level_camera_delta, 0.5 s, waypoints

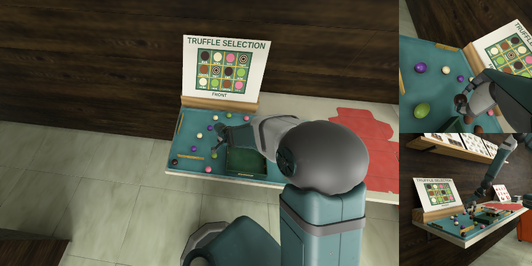R 101 707 408, 12 99 4, -32 0 95, 13, tips 15 28 125, 15 66 125, 6 44 67. Base. Head 55 58. Camera 797, 0 85 53, 100 0 0

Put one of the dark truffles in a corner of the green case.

R561509461500512500487t501508498i501493498m500501498 B500500499 E495499
